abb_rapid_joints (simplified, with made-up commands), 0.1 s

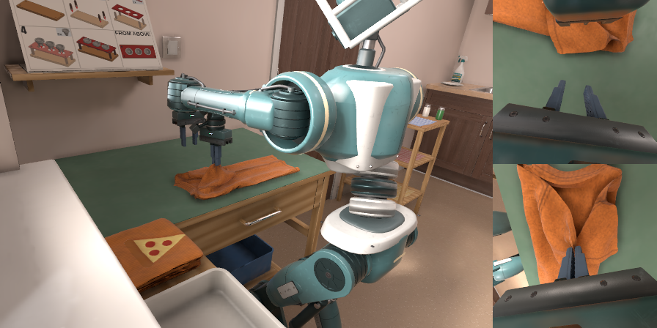R joints 81 -14 -91 56 86 -88 -34, 441 141 71, -9 -1 -100, 96 26 -8, 4. L joints 89 21 -95 57 94 -88 -146, 588 165 102, -6 1 -100, 3 100 1, 36. Torso joints 352. Base. Camera -413 746 516, 69 -60 -39, -63 -77 7
T_ROB_R: MoveAbsJ [80.9,-14.2,-90.6,56.3,86.3,-88.4,-34.4], v10, fine, tool0;
T_ROB_R: g_MoveTo 3.5;
T_ROB_L: MoveAbsJ [88.7,20.8,-95.3,56.6,93.7,-87.7,-146.0], v10, fine, tool0;
T_ROB_L: g_MoveTo 35.8;
Set_torso [351.6];
Set_base [0.0,0.0,0.0];

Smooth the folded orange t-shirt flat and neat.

T_ROB_R: MoveAbsJ [81.2,-14.9,-90.3,54.9,86.2,-88.5,-35.6], v60, fine, tool0;
T_ROB_R: g_MoveTo 5.2;
T_ROB_L: MoveAbsJ [89.3,25.5,-95.1,63.4,92.1,-85.8,-143.3], v300, fine, tool0;
Set_base [0.1,0.2,0.0];
